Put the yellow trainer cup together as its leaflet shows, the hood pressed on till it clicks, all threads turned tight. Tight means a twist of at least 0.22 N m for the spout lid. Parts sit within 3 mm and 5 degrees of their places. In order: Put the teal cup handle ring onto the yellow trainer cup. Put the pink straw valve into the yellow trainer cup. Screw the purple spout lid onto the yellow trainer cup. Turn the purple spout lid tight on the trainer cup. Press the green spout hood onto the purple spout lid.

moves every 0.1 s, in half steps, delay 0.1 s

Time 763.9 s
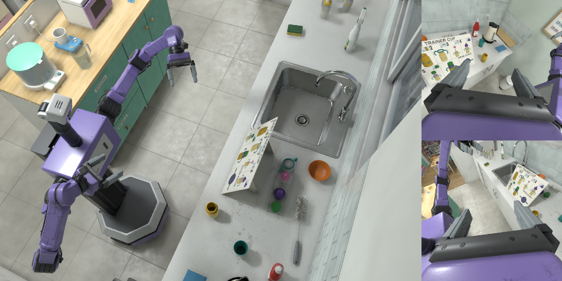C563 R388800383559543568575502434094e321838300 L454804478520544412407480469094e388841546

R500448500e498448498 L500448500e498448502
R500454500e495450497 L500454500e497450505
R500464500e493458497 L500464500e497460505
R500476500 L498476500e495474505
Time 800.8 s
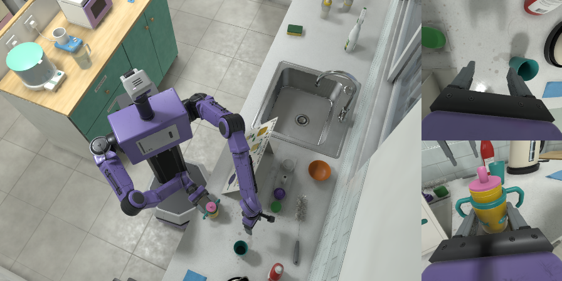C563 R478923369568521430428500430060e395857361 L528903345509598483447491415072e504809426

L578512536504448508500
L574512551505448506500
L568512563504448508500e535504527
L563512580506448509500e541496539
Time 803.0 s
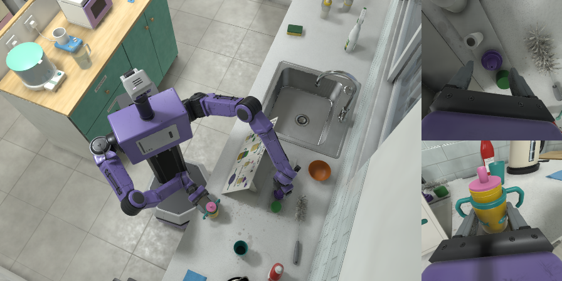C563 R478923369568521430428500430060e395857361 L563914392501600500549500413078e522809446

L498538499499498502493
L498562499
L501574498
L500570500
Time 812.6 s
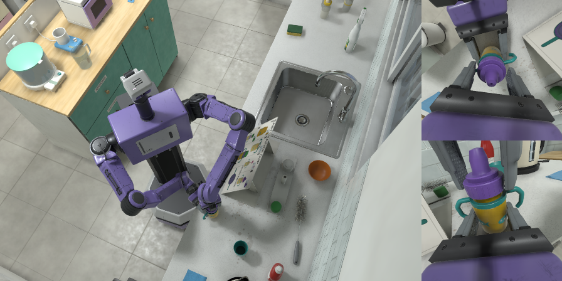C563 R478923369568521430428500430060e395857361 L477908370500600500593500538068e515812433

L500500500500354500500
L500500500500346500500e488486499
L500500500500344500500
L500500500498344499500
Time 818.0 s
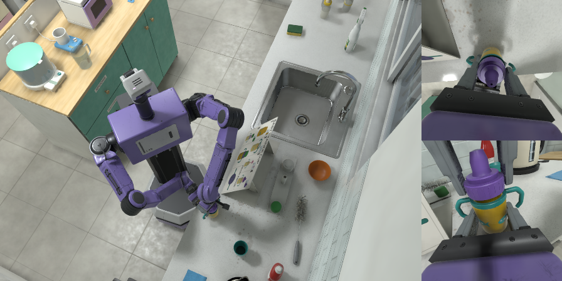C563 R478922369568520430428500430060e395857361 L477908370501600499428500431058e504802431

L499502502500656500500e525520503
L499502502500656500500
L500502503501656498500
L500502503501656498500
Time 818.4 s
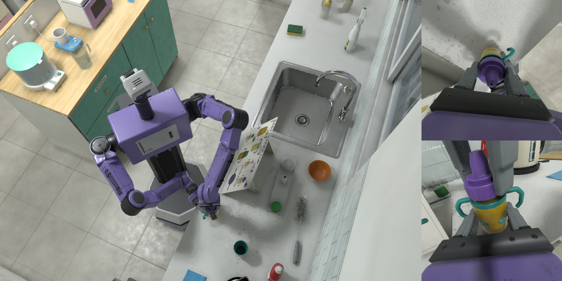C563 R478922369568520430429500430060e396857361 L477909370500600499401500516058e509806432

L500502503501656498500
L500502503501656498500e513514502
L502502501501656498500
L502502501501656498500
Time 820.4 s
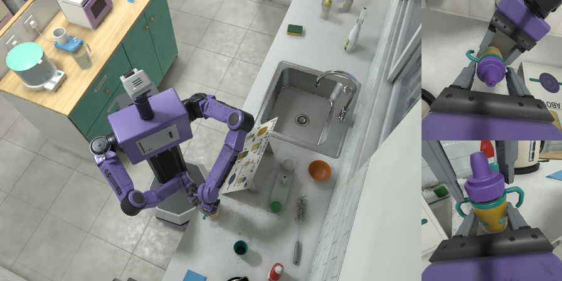C563 R478923369568521430428500430060e395857361 L477909370500600500533500595068e513811432

L499500502497352500500
L500500500497352500500e486484499
L500498500498352499500
L500498500500352500500
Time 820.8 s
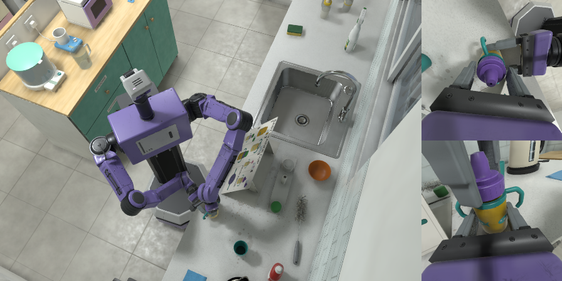C563 R478923369568521430428500430060e395857361 L477909370500600500456500590068e512809432

L500500500500352500500
L498500499499358502500
L500500500500394500500
L500500500500444500487
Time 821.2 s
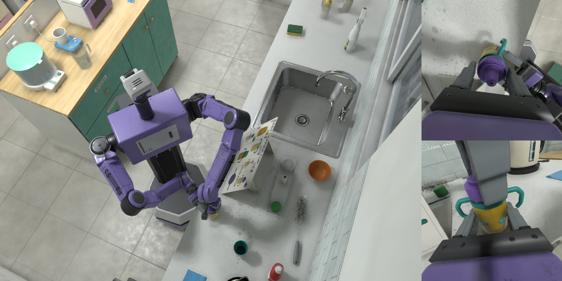C563 R478923369568521430428500430060e395857361 L477909370500600499403500525068e509807432

L500500500500512500500e498498499
L500500500500568500500
L500500500500604500500
L499500502500622500500
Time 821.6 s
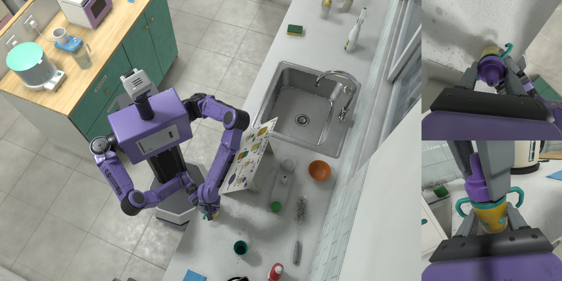C563 R478923369568521430428500430060e395857361 L477909370500600500404500527058e509807432

L499500502500628500495
L499500502500630500500e510510503
L499500502500630500500
L500502500500630500500
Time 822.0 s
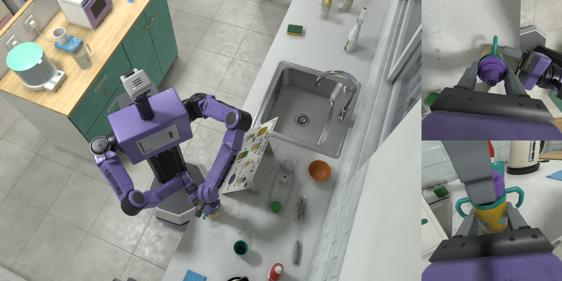C563 R478923369568520430428500430060e395857361 L477909370500600500435501576058e511809432

L498502499500630500500
L500502500500622500500
L500502500500592500500
L499502502
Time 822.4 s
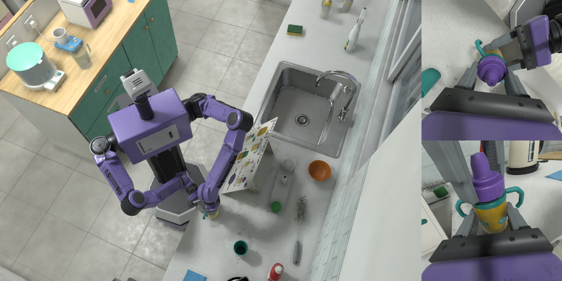C563 R478922369567520429427500431061e395858361 L477909370500600499496501600058e513810432

hold
hold
hold
hold
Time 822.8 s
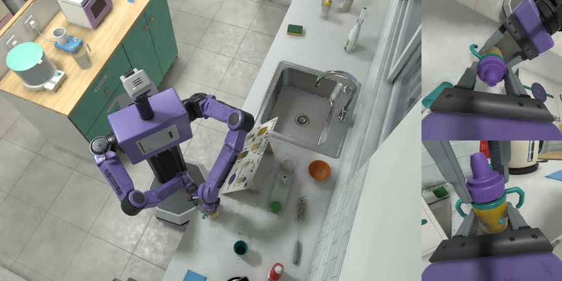C563 R478922369567521429428500431060e395858361 L477909370500600499519501598058e513811432

L499500502500504500511
hold
hold
hold
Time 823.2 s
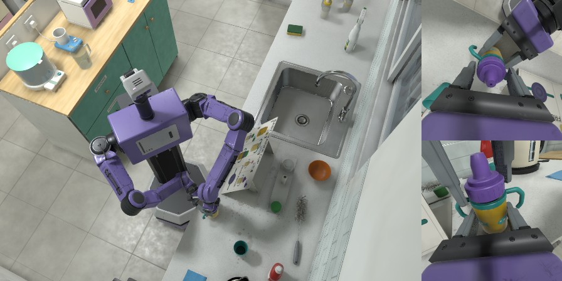C563 R478923369568521430428500430060e395857361 L477910370500600499521501598069e513811432

L501496498
L500480500
L501460498
L502438497502494501500
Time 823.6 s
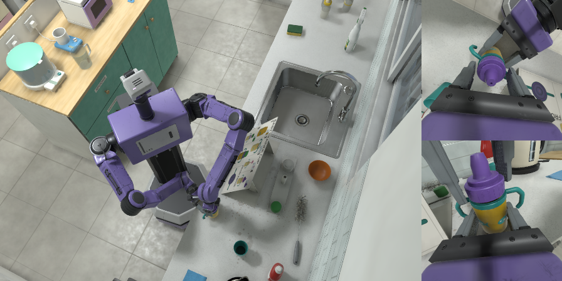C563 R478923369568521430428500430060e395857361 L477908370500600499521501598069e513811433

L511424491500486503500e500470527
L537430472498474506500e507480527
L565446453496466509500e513496519
L594468434497464510500
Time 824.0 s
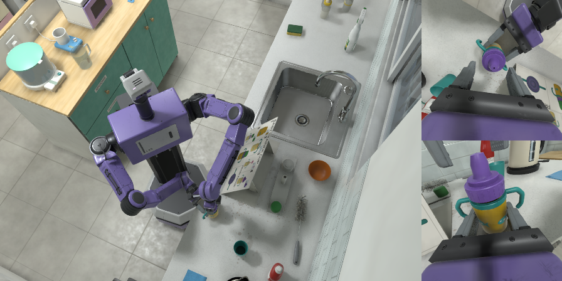C563 R478923369568521430428500430060e395857361 L479898368498600499513501599069e514807436

L612482423497464510500
L621492417497462510500
L624498419496458509500
L628504432495454511500
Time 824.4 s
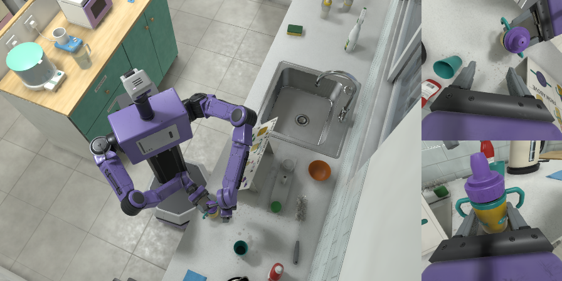C563 R478923369568521430428500430060e395857361 L496895357493600497493503600069e516810436

L631510449495452511503
L633518472493452513500
L634524495495452511500
L632532521495450511500
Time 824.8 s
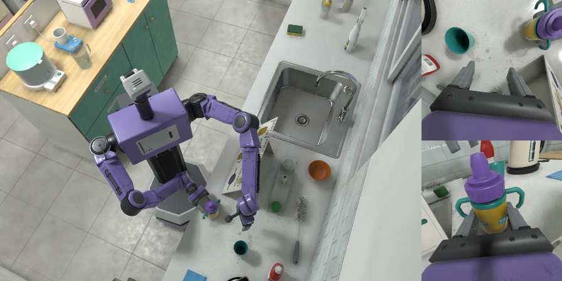C563 R478923369568521430428500430060e395857361 L515896349488599492469504595072e519818434

L627538542495450511500
L622544563495452511500e551524566
L613550579495456511500
L609552588496460509500
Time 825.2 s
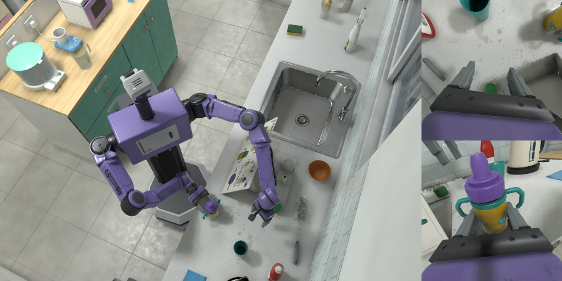C563 R478923369568521430428500430060e395857361 L535902355485598486445504584072e526823440

L605554590496464509500
L596556586496464509500
L584558575496464509500
L559550555497468508500
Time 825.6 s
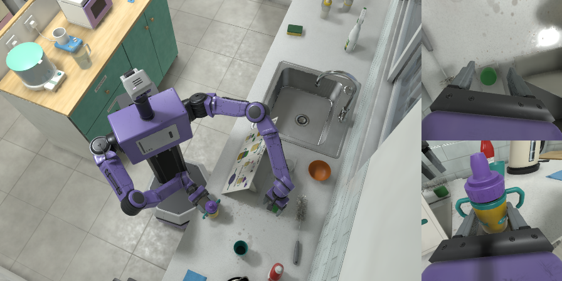C563 R478923369568521430428500430060e395857361 L551910369483596480429502571072e533828453

L537538534498474506500
L517522517499482504500
hold
hold
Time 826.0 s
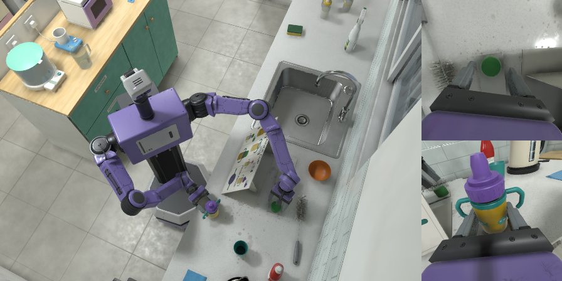C563 R478923369568521430428500430060e395857361 L557916374482596476420500560072e536832459

hold
hold
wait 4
L500514497500500500497
L500528497500500500495
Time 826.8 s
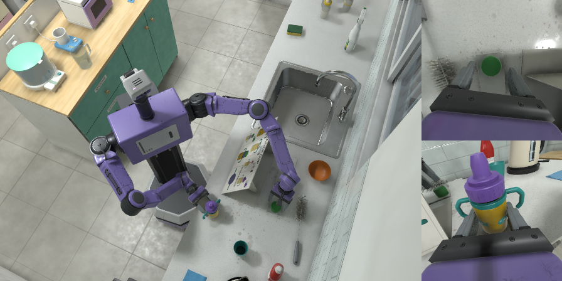C563 R478923369568521430428500430060e395857361 L557916375482596476420500560070e536832459

L498544496
L500550497
L500548497
L498540499
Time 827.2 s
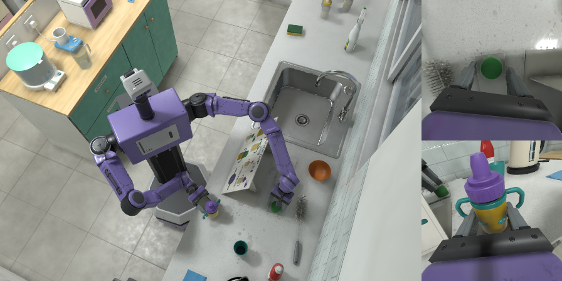C563 R478923369568521430428500430060e395857361 L557921374482596476420500560067e536834457

L498526499
L500514500
hold
L500502500500500500476
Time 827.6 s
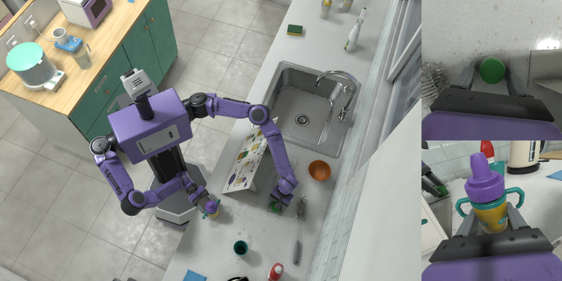C563 R478923369568521430428500430060e395857361 L557926374482596476420500560067e536837456

hold
hold
hold
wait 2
L497482498501496498500
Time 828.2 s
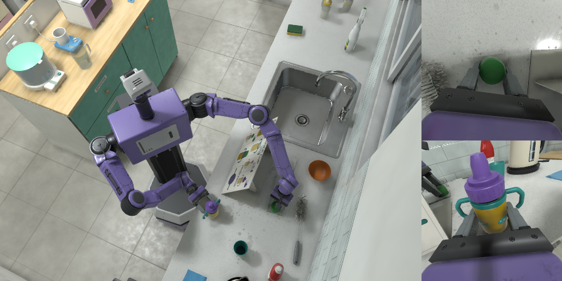C563 R478923369568521430428500430060e395857361 L557927374482596476420500560052e536837456

L493462490501492498500
L475438467503486500500
L454424440506480499500
L435418416506478499500e469450443
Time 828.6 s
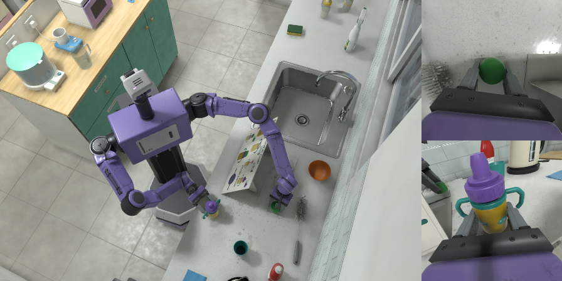C563 R478923369568521430428500430060e395857361 L554920370484596476416500555052e535833455

L422418402506478499500e460450429
L414418397504478498500
L409422397504476498500
L398424409504472498500
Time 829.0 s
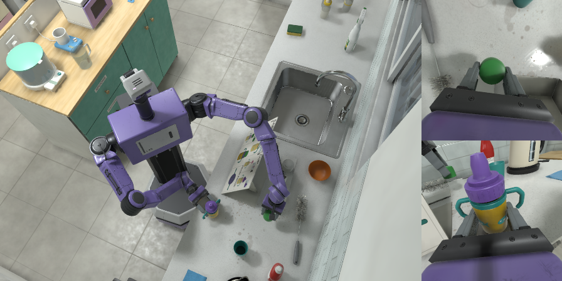C563 R478923369568521430428500430060e395857361 L542907355488597478410499544052e529826444

L388426427506468499500
L372434455506468499500
L362440482507468497500
L357452513507468497500
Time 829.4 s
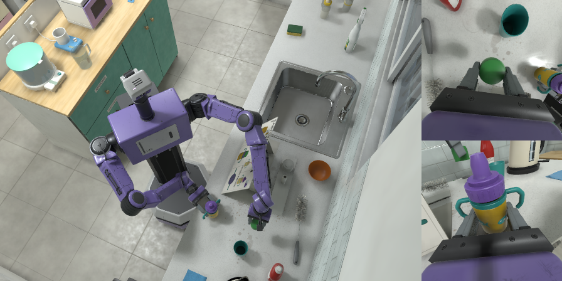C563 R478923369568521430428500430060e395857361 L527898346492597479405498530052e523820438

L357460538507470497500e461422514
L361472560507470500500e464422523
L363478574507474500500
L367484582507474500500
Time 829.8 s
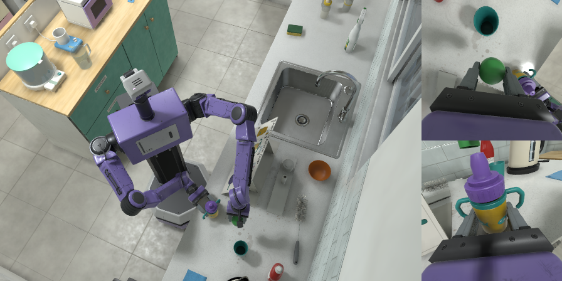C563 R478923369568521430428500430060e395857361 L505892351496598480401499515052e517808439

L368492585506476499500
L374508582506474499500
L386526573507472500500
L417544554507476500500
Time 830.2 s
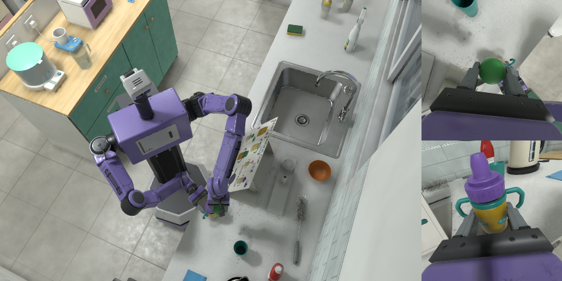C563 R478923369568521430428500430060e395857361 L485891363500598483400500501052e511798443

L451552531504482501500e469494475
L479542515503490500500e481502479
L494526505
hold
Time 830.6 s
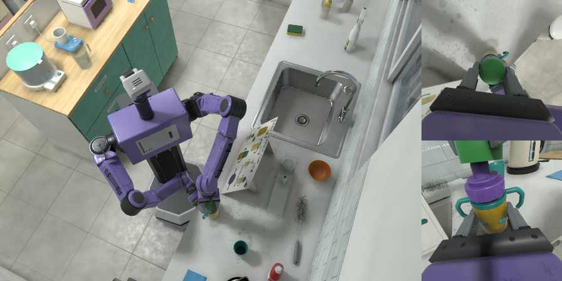C563 R478923369568521430428500430060e395857361 L477898368501599485400500491052e505796439

hold
hold
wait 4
L500506503502500501500
L500512503504498505500
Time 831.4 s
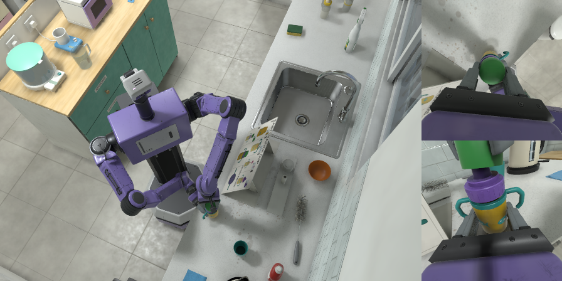C563 R478923369568521430428500430060e395857361 L477898368501599486400500491052e505796439

L500516503
L502516501
L500512503
L501508506
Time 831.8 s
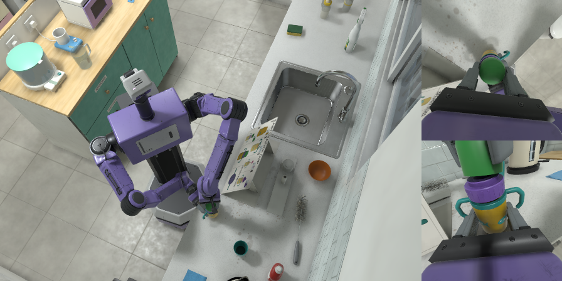C563 R478923369568521430428500430060e395857361 L477901369499599487400498490052e506798438

L499504509496500499500
L499502509491500499500
L499502509487500498500
L500502507484500498500
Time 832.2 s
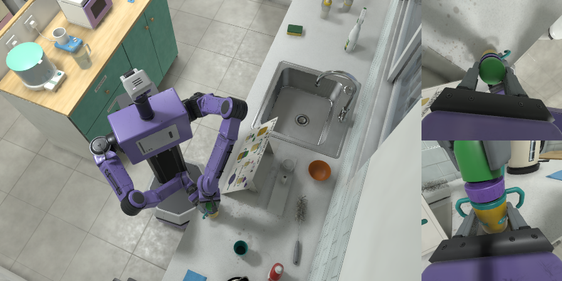C563 R478923369568521430428500430060e395857361 L477901370500599484400498490052e507798439

L499502504484500498500
L500502503484502498500
L500504500487502498500
L500504497488500499500
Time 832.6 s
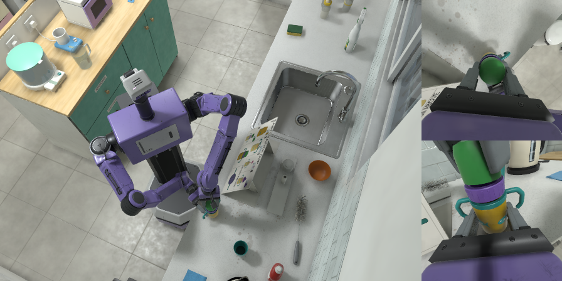C563 R478922369568521430429500430060e395857361 L477902370501597476400498491052e506795441

hold
hold
hold
hold
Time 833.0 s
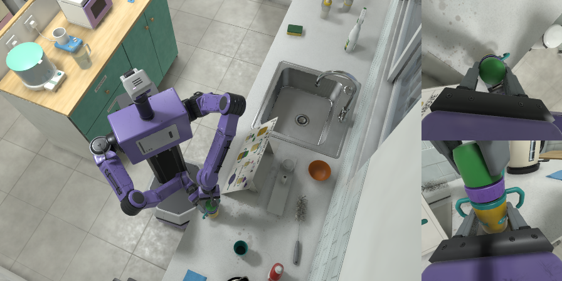C563 R478923369568521430428500430060e395857361 L477902370501596472400498491052e505794442

hold
L500504500
L500508500
L500514500
L500518500
L500520500
L500522500
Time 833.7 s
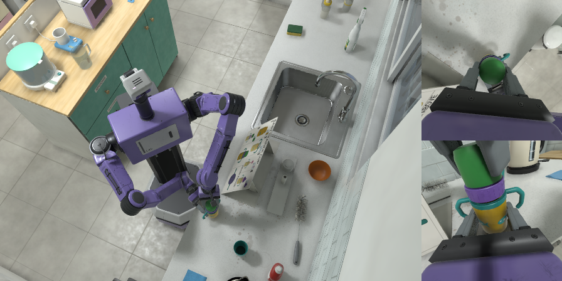C563 R478923369568521430428500430060e395857361 L477902370501596471400499491052e505794442

L500524500
L500528500
R501502498500500500500 L501502498500500500500
L501502498502500501500
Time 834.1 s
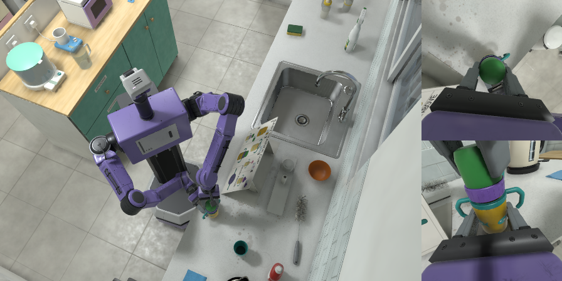C563 R478923369568521430428500430060e395857361 L476902370502595470400499491052e504794441

hold
hold
hold
hold
L500498500503500502500
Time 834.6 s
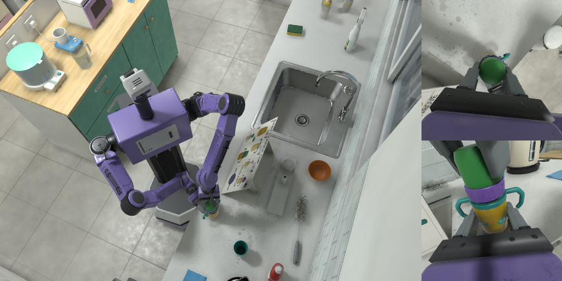C563 R478923369568521430428500430060e395857361 L477902370502596471400499491052e504794441

L500496500
L500494500
hold
hold
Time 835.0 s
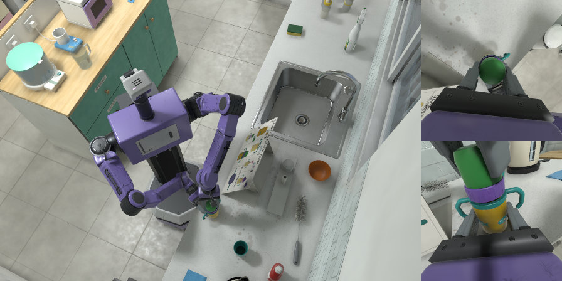C563 R478923369568521430429500430060e395857361 L477902370502596472400499491052e505794442

R498502499
hold
L497496500
R500500500 L500500500500500500500
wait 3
R500500500500500500510 L500500500500500500515
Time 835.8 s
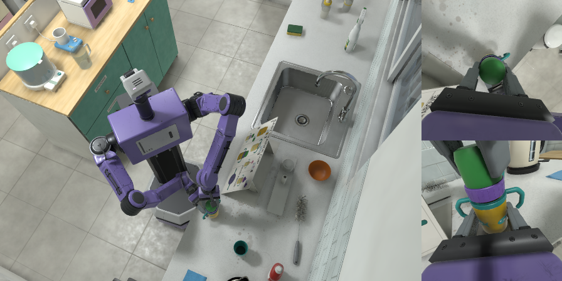C563 R478922368568521430428500430060e395857361 L477902370502596472400499491052e505794442

R500500500500500500508
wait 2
R499500502 L499500502
R490498510e504492501 L499486502500500503500
R479496522500500500504e508488503 L499466502500500503505
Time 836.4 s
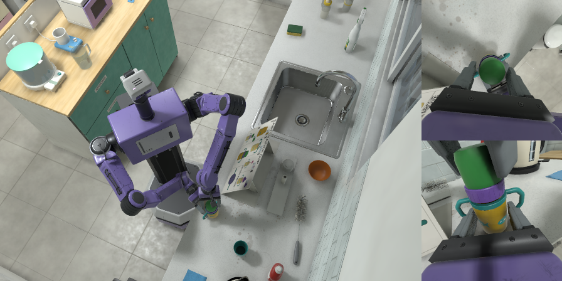C563 R478922368568521430428500430068e395857361 L477902370502596472400499491067e505794442

R464490536e514476505 L498436503499500502500
R453482548500500500515e511482505 L499412509497500500511
R444472558e498488496 L496400529496500499500
R436462565500500500507 L493400554494498498508
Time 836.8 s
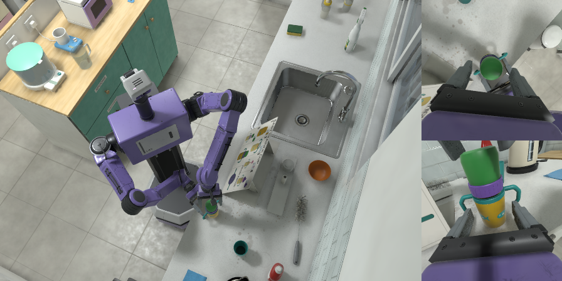C563 R473921374568521430429500430087e397854362 L477893370501596471400498491083e507791449

R441460561 L492420580494498498500
R451466551 L490444596494498498503e525486609
R468476534 L491470592496500499500e537506593
L494486577497500498500e545520572
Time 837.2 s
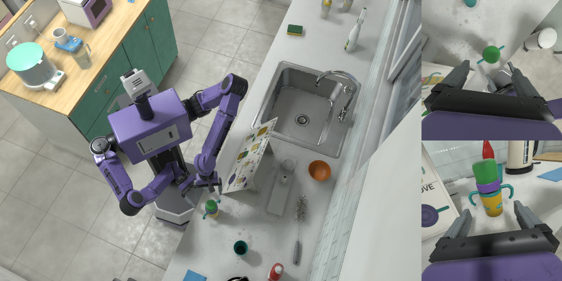C563 R465916382569522431429500430094e395855360 L476881380502595468400499490094e508788462

L497494549498500499500e535522544
hold
R498500499
hold
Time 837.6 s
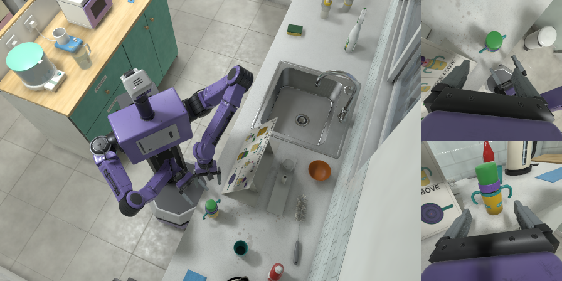C563 R463914384568521430429500430094e393856360 L475879389502594466400499491094e514790472

hold
hold
hold
hold
